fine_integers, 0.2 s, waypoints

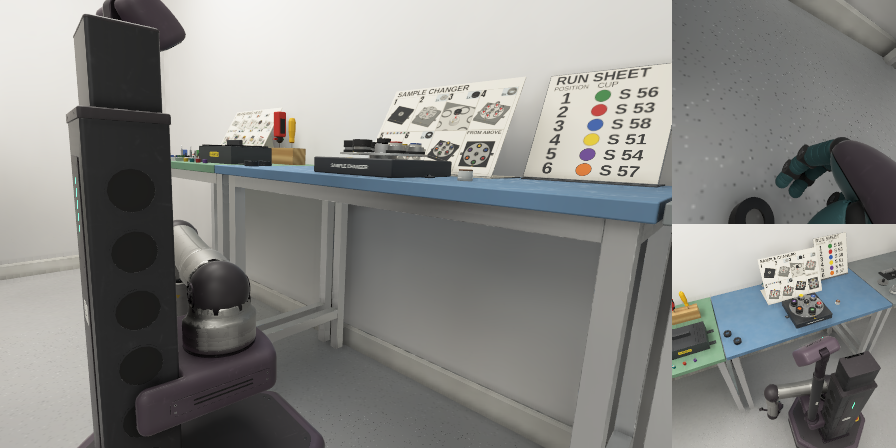R 215 323 76, 0 -1 -100, 87 -50 1, 62, tips 15 8 124, 24 85 125, 7 85 126, -9 40 66, -21 39 59. Base. Camera -217 -698 861, 62 77 -17, 78 -62 3
21486,32321,7561,27149,15674,-16,6176,1528,841,12437,2364,8504,12512,659,8531,12554,-946,3964,6593,-2149,3923,5925,0,0,0

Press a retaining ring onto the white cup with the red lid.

22786,31526,3510,27161,15684,-5,6181,1532,839,12438,2360,8440,12509,653,8459,12548,-959,3985,6642,-2138,3956,6003,-14,-4,1
